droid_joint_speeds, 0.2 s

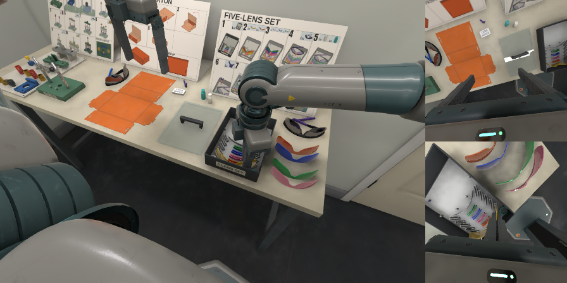R joints 95 -2 -98 104 -87 84 -25, 441 128 41, 0 -4 -100, -76 -65 3, 2. L joints 137 73 -122 107 106 -99 32, 487 496 220, 0 0 -100, 0 -100 0, 128. Torso joints 584. Base. Camera 120 43 524, 54 33 -77, 52 -85 0

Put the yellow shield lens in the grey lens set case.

[-0.07, 0.11, 0.00, 0.10, -0.11, -0.13, -0.06, 1.00, 0.00, 0.00, 0.00, 0.00, 0.00, 0.00, 0.00, 0.00, 0.000, 0.000, 0.000, 0.00]
